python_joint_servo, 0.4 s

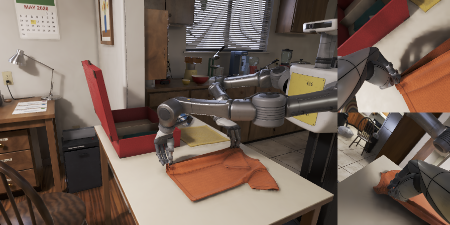R joints 59 55 -69 125 115 -39 -51, 429 -11 44, -13 36 -92, -32 87 39, 0, tips 17 43 135, 25 56 136, 6 54 134, -11 51 132. L joints 81 27 -74 52 95 -72 -31, 781 117 44, -13 36 -92, -32 87 38, 0, tips 17 -43 134, 25 -49 134, 9 -55 137, -11 -51 132. Torso joints 630. Base. Camera 908 941 522, -14 -94 -30, -99 14 3
right.servo_j([1.035, 0.957, -1.210, 2.181, 2.012, -0.676, -0.897])
right.gripper.move(0.000)
right.move_thumb(0.017, 0.043, 0.135)
right.move_index(0.025, 0.056, 0.136)
right.move_middle(0.006, 0.054, 0.134)
right.move_ring(-0.011, 0.051, 0.132)
left.servo_j([1.420, 0.470, -1.296, 0.905, 1.653, -1.256, -0.544])
left.gripper.move(0.000)
left.move_thumb(0.017, -0.043, 0.134)
left.move_index(0.025, -0.049, 0.134)
left.move_middle(0.009, -0.055, 0.137)
left.move_ring(-0.011, -0.051, 0.132)
torso.move(0.630)
base.move(0.000, 0.000, 0.000)

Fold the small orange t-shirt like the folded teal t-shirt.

right.servo_j([0.962, 0.977, -1.148, 2.121, 2.116, -0.740, -1.036])
right.move_thumb(0.021, 0.075, 0.119)
right.move_index(0.021, 0.036, 0.127)
right.move_middle(0.006, 0.047, 0.130)
right.move_ring(-0.011, 0.052, 0.132)
left.servo_j([1.446, 0.324, -1.300, 0.674, 1.646, -1.283, -0.625])
left.move_thumb(0.021, -0.074, 0.119)
left.move_index(0.020, -0.035, 0.127)
left.move_middle(0.006, -0.043, 0.130)
